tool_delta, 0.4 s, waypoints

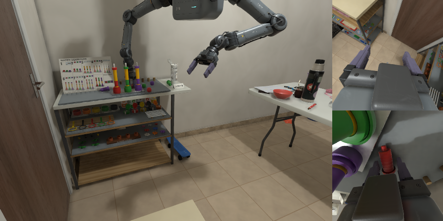R -308 465 1583, 4 100 8, -89 0 45, 50. L 157 203 915, -57 62 -54, -69 0 72, 94. Base. Camera 1326, 0 41 91, 100 0 0

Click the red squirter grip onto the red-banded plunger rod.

R500500512500500500460 L500500500 B500500500
